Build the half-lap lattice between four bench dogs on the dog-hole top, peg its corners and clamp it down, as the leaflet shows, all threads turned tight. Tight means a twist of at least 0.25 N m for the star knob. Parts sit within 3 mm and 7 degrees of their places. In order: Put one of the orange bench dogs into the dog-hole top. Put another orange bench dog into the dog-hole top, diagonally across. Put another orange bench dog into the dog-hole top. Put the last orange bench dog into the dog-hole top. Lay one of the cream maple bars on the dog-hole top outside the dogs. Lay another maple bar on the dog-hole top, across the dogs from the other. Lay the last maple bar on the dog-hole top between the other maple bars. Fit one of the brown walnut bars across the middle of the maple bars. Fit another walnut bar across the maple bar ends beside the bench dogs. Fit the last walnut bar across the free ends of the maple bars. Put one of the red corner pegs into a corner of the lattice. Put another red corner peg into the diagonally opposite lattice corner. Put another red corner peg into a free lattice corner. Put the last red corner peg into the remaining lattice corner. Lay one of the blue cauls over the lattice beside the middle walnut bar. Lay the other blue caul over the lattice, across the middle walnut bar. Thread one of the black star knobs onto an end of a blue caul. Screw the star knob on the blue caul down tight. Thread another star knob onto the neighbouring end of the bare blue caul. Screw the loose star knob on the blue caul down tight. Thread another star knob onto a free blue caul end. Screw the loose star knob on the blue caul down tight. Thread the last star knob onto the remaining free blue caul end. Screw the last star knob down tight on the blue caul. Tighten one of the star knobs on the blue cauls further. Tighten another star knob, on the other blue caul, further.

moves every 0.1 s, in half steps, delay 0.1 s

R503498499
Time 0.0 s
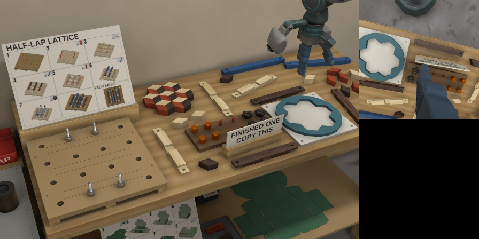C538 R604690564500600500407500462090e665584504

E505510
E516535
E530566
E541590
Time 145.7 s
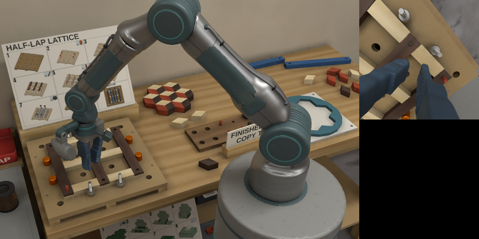C538 R436742503497600496444495418018e503607492

R603498580
R603498580503498498500
R602498578
R603498578
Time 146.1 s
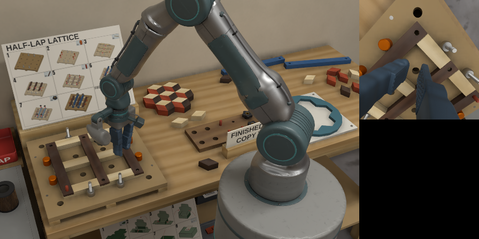C538 R457742521497600496444495417018e513601501

R604498580
R604498580502500496500
R603498578
R603498578
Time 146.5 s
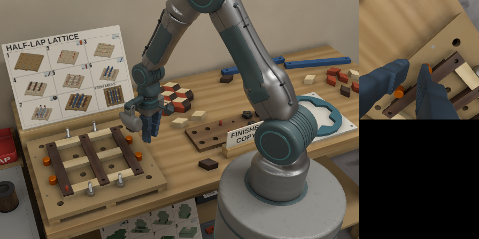C538 R479742538497600497444496417018e524597510

R604498580
R604498580503500498500
R602498581
R602498581
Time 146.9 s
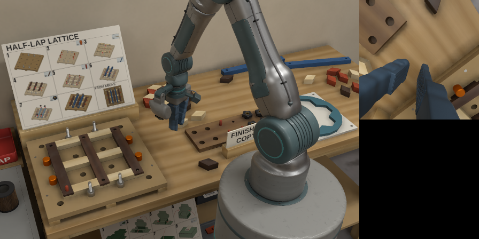C538 R503741557498600498444497417018e536596519

R602500581
R602506581503500498500
R601516579
R596524575
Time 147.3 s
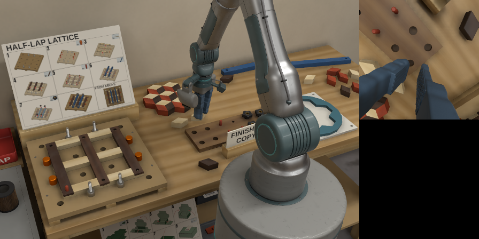C538 R525742574498600498444498417018e547597529

R580538562502500496500
R559548545
R531546525
R511532509
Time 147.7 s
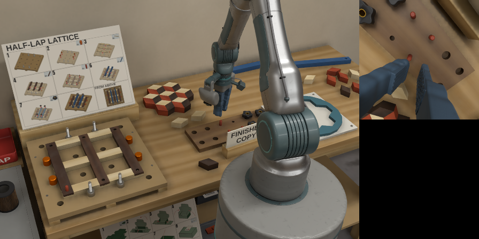C538 R542750587499600499444498417018e555604540

R501514502
R499502498
hold
hold
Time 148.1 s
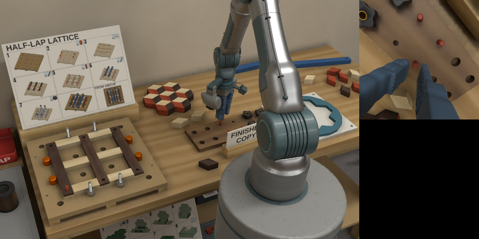C538 R543754589500600499444499417018e555607543

hold
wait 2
R498500497
hold
hold
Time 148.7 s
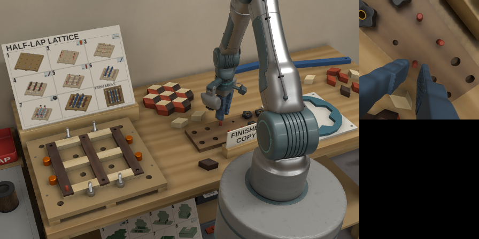C538 R543755589500600500444500417018e555607543

hold
R499510498
R499526498
R499534498500502500500
R502534499
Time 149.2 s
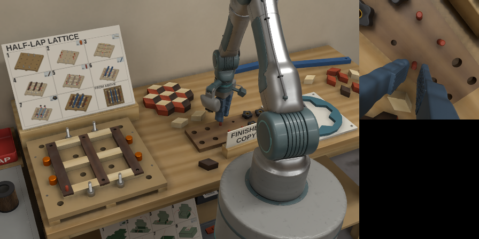C538 R543757589500600499444500417018e555609545

R503524501
R504514502
R501506502503500501500
hold
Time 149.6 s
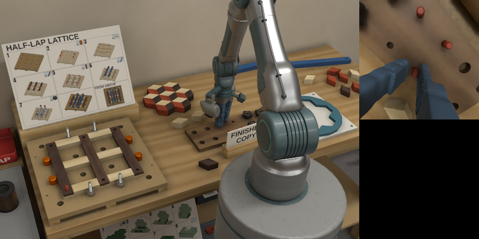C538 R543763589500600499444499417018e554614549

R501498497
hold
R501498497500500500490
hold
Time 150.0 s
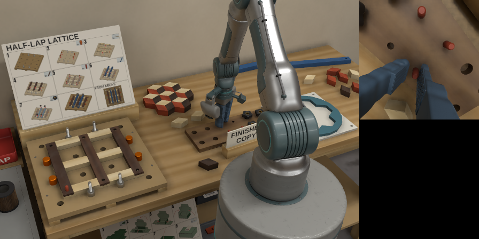C538 R544764589500600500444500417018e554614549

hold
hold
hold
hold
R499486498
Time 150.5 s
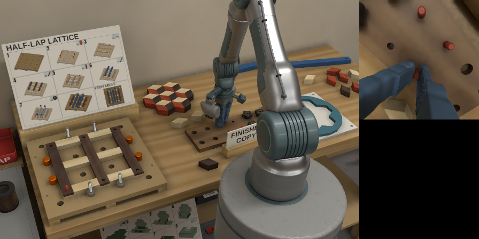C538 R544764589500600500444500417009e554614549

R499470498
R498450497
R492434496
R467424491
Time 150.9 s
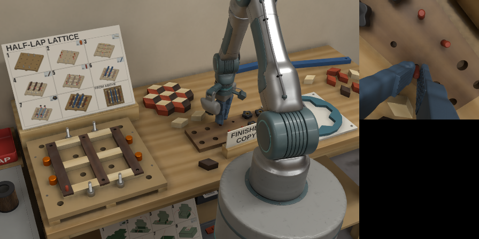C538 R543759589500600500444500417009e555610546

R435426483
R405442478498500501500
R385462474
R379480471
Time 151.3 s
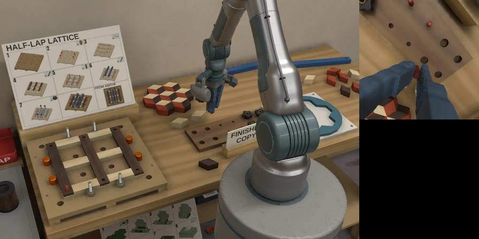C538 R531744586500600500444500417009e550601535

R376490471498500501500
R378496470497500502500
R376498471
R376500471498500504500
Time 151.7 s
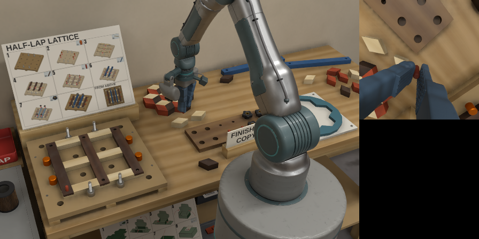C538 R508741581500600499443499418009e537603531

R378500470
R379500472
R377500473498498504500
R379504472
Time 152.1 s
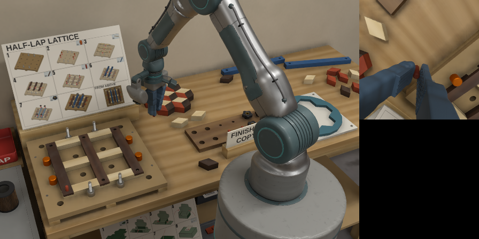C538 R481741575499600498443498418009e523608527

R384508472498500504500
R399518476
R422526481
R454528490499500503500
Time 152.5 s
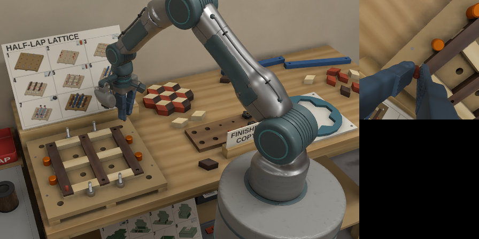C538 R453744568498600496444496417009e510617525

R481524496
R497514499
hold
hold
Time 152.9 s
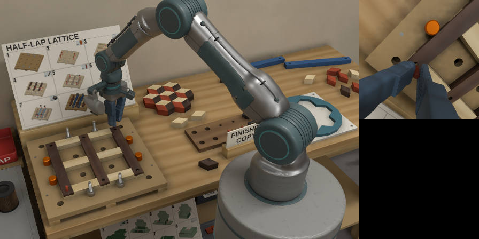C538 R446749567498600496444495417009e505623525

hold
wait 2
R504496499
hold
R504496499
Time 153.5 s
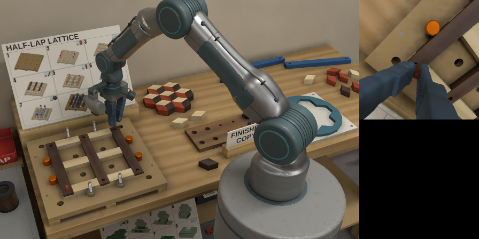C538 R446749567497600496444495417009e506623525

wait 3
R504500499
R506502501
R506506501
R503506501
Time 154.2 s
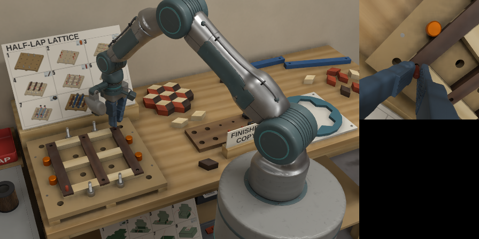C538 R447750567497600496444495417009e506623525

R502506499
R503506498
R503506498
R503506498
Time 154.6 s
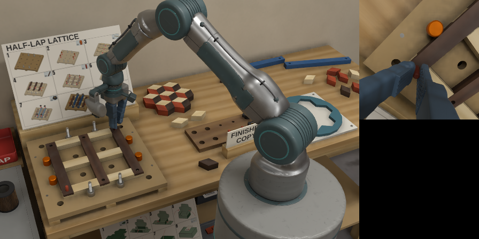C538 R447752567497600496444495417009e505624526

R502508499
R502508499
R502506499
R503504501
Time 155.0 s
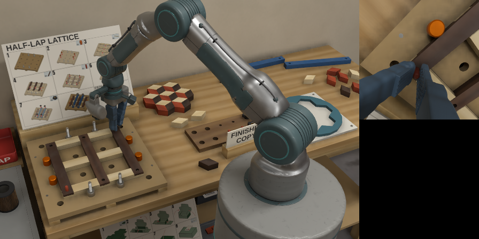C538 R447754567497600496444495417009e504625526

R504502499
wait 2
R502496499
R502496499500500500509
hold
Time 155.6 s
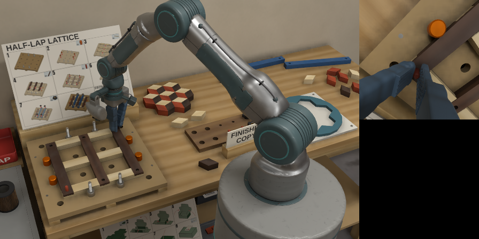C538 R447755568497600496444495417009e504626527

hold
hold
hold
R501498497
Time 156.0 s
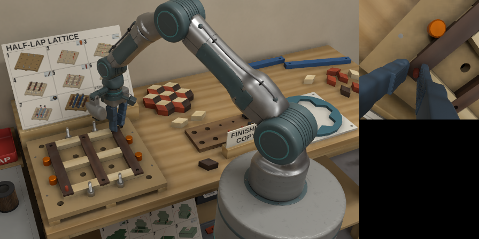C538 R447755567497600496444495417018e504626527

R499498496
hold
hold
R503496498
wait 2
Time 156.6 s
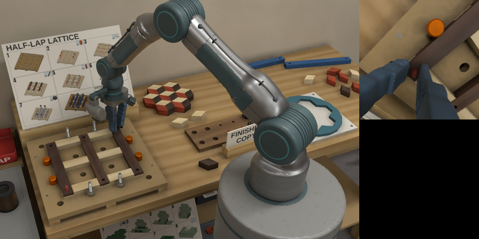C538 R446755567497600496444495417018e504626526

hold
R502484499
R504472499
R510456500
R522448500500502500500
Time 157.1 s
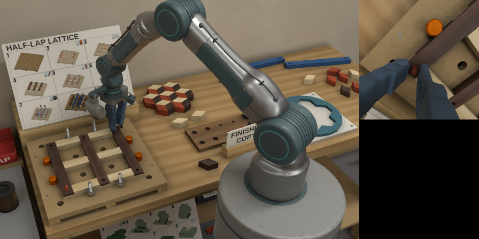C538 R446752567497600496444495417018e505624526

R555448503500508500500
R594460506500514500500
R620474510502518499500
R627486509500518497500
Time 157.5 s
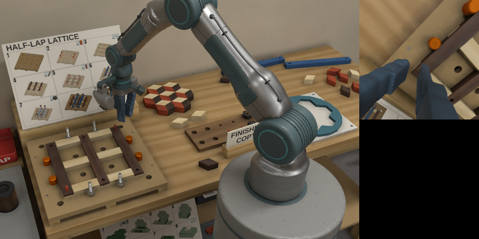C538 R457743568497600497439495421018e513614524

R630494507500518497500
R630498509500518497500
R631498508500520497500
R632498510501520496500
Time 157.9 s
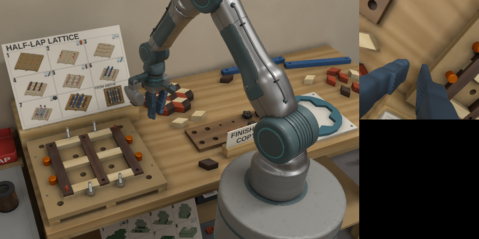C538 R485741570497600498429496430018e527604525

R631498509501518496500
R630498508503518497500
R632500508501518498500
R631506508500518497500
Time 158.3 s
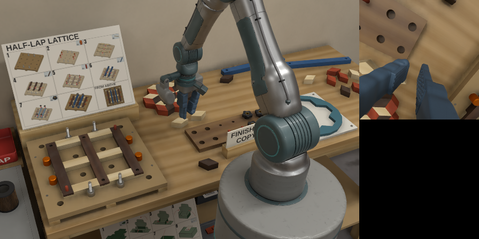C538 R509741572498600498421497439018e541598527

R628516509501518496500
R621526509502518497500
R601540507502514497500
R573550504502510497500
